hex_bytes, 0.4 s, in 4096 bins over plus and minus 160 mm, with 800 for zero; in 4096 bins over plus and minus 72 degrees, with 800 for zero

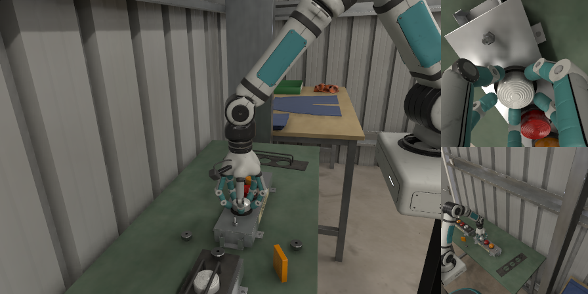R 38 424 702, 0 100 -1, 11 1 99, 51, tips 0 -33 147, 32 -11 146, 20 28 147, -19 27 147, -30 -9 146. Base. Camera 490, -2 35 94, 100 4 0

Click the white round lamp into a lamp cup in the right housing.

7FE7FD7CD800800800A1E80080E80E7EC80E80A7F97EE7FD7FF7FB80B800800800800800800
